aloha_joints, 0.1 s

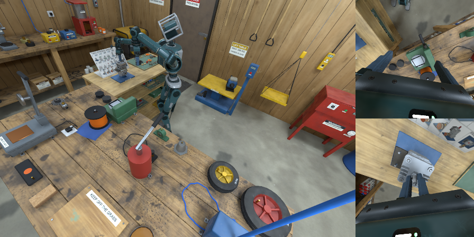R joints 83 37 -70 73 -100 103 47, 561 -252 1094, 0 0 -100, -21 -98 0, 16. L joints 151 56 -118 87 -59 115 -150, 390 357 1351, 0 0 -100, 0 100 0, 110. Torso joints 486. Base. Camera 433 1571 1887, -26 -67 -69, -96 25 12
[2.634, 0.976, -2.066, 1.521, -1.024, 2.010, -2.616, 1.00, 1.452, 0.648, -1.229, 1.281, -1.738, 1.800, 0.813, 0.14, 0.486, 0.000, 0.000, 0.000]

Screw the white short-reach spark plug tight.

[2.634, 0.976, -2.066, 1.521, -1.024, 2.010, -2.616, 1.00, 1.463, 0.655, -1.249, 1.289, -1.726, 1.784, 0.303, 0.14, 0.486, 0.000, 0.000, 0.000]
